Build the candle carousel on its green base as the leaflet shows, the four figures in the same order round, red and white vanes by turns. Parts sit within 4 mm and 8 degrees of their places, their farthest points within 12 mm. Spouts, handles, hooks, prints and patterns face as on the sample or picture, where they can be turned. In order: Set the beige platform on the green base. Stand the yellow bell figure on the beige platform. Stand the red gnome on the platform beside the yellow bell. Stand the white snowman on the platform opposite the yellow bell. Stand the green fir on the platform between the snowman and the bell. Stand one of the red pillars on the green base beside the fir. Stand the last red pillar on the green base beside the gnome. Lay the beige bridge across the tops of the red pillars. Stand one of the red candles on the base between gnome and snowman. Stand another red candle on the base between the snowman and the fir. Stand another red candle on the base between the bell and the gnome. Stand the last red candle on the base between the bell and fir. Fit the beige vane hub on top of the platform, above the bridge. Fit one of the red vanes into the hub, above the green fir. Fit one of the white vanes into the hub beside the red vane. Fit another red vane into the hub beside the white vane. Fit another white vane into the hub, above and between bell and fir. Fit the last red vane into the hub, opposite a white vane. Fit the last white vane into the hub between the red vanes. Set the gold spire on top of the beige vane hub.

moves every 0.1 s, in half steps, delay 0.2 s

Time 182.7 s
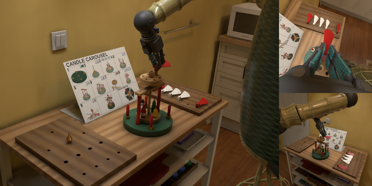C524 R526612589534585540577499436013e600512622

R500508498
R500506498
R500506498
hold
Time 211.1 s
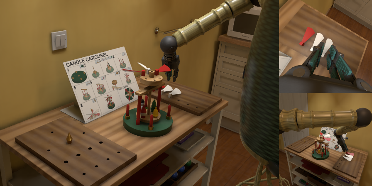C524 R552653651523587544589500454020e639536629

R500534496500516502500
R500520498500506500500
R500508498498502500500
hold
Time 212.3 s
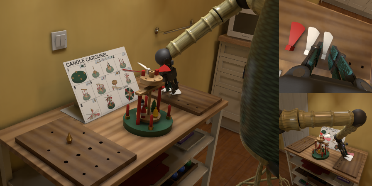C524 R553669651531587539577500436028e625540630

hold
hold
R500498498
hold
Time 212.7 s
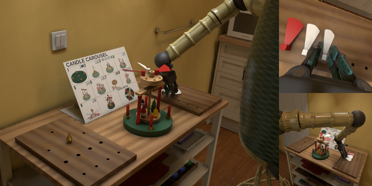C524 R553672651532587538577500436028e624542630

R500498498500500500472
hold
hold
hold
hold
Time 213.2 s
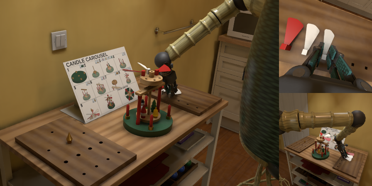C524 R553672651532587538577500436013e624541630

hold
R500486498
R500468498500502500500
R500440498500506500500
R500418498500512500500
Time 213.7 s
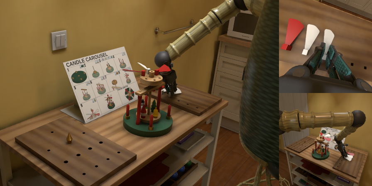C524 R553670651532587538577500436013e624541630

R500402496500518500500
R501394494502524498500
R501390488502528498500e530478497
R501390486500528498500e530482497
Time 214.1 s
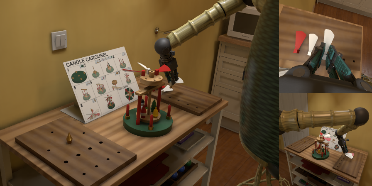C524 R553652651535587535570501429013e632536629

R502390480500526498500e528482497
R501392472500528498500
R500398460500528498500
R500404444500528498500
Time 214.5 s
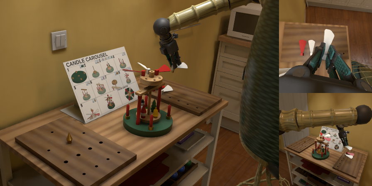C524 R553628647541587528554501416013e640532629

R500426424500528496500
R500450405500528496500
R495472394500528498500
R489486391500528498500
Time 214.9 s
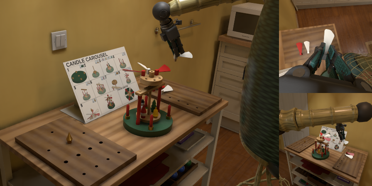C524 R554610634546587519536501407013e642527628

R477490390500528498500
R467492391498528498500e444486500
R455492394498528498500
R447492399498528500500
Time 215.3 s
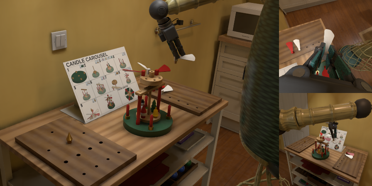C524 R550607611549586510517502401013e636523628

R440494404498526500500
R438500408500526500500
R444508421500524500500
R455516438498520500500e443500492
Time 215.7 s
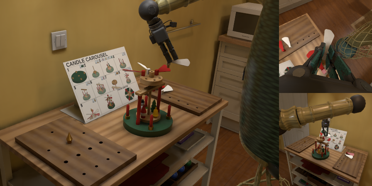C524 R538605590551586500497502400013e619518627

R474522462498514500500e463510496
R490526483
R497520494
R500510498
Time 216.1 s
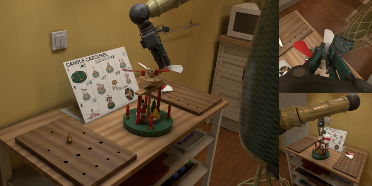C524 R530609579551586494485502401013e606517625

hold
R500502498
hold
R500500500
hold
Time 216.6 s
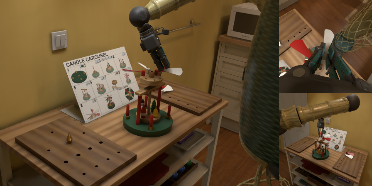C524 R530611579550586493485501401013e605518625

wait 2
R500502498498502500500
R498506498496504500500
R498508498
R500508498
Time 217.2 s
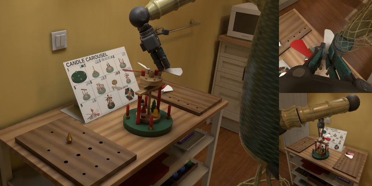C524 R530611579550586492484501401013e605518625

R500508498
R500508498
R500506498
R500506498
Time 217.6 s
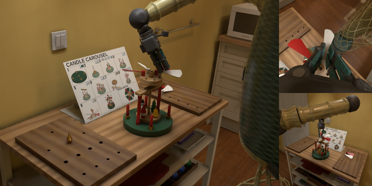C524 R530613579550586491483499401013e605519625

hold
hold
hold
R502510498500500504500
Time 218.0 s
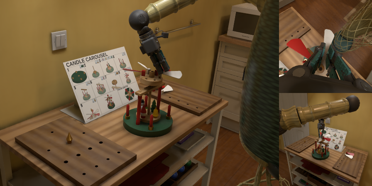C524 R530614579550586491483499401013e604520625

R502520498503500508500
R502524498
R498522498
R498516500
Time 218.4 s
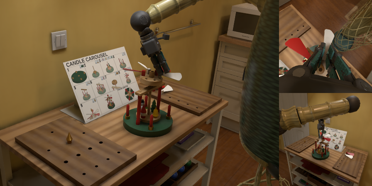C524 R530617578547588492483500401013e605520625

hold
R498504502499500494500
R496494500499500490500
R496492498499500492500
